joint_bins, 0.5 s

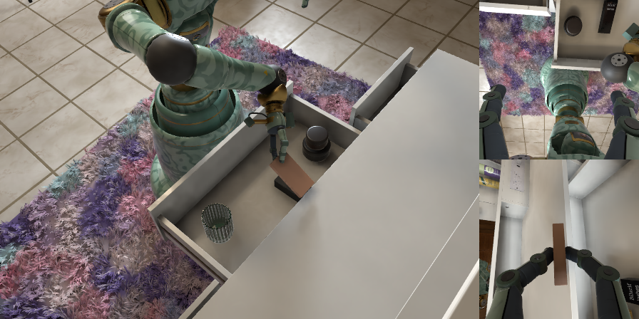R joints 122 20 -133 111 49 -97 -62, 479 -165 202, 65 -64 -41, -53 0 -85, 4, tips 0 -7 96, 0 8 97. L joints 149 25 -108 83 132 -100 144, 389 73 425, 0 1 -100, 0 -100 -1, 83, tips 0 50 96, 0 -49 97. Torso joints 178. Camera 799 -565 916, -44 39 -81, 74 67 -8

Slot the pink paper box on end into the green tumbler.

143 163 136 133 172 144 49 0 128 128 128 128 128 128 127 128 128 129 128 129 128 255 128 128 128 128 128 128 129
